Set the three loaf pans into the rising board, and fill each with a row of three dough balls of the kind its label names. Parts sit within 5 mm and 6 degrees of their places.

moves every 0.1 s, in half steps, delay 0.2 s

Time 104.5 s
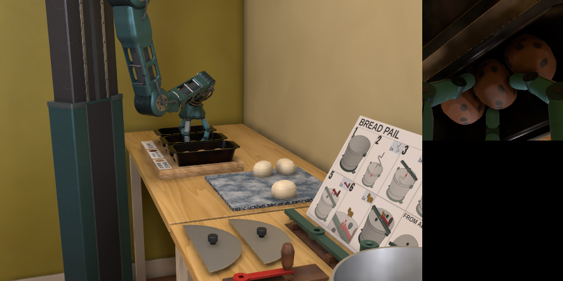C513 R479611711500600500568500426055t500464652i530517652m469518652e451561646

Ri503502501
Rm499500501
hold
hold
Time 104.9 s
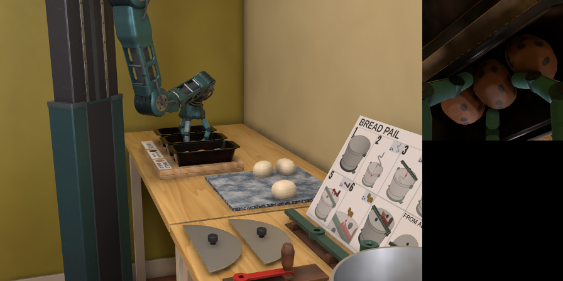C513 R479611711500600500568500426057t500463652i532519652m468518652e451561646

R502482499t500497500i505503500m497502500
R504462499m496502500
R512448491500502500500t500492500i508505500m492505500
R523446476500504500500t500497500i501501500m498501500
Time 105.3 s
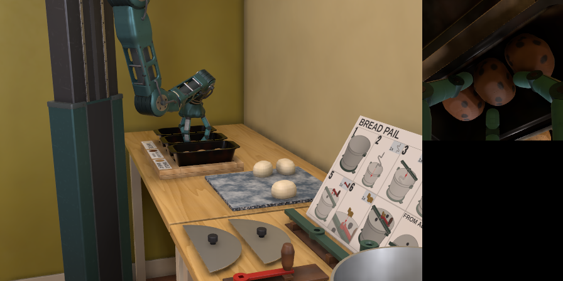C513 R479607711500600500568500426063t500461652i536521653m466520653e451561647

R545460453501512502500t500494500i504502500m495503500
R564480436501522504500t500496500
R573494426500528506500
R575498425500532506500
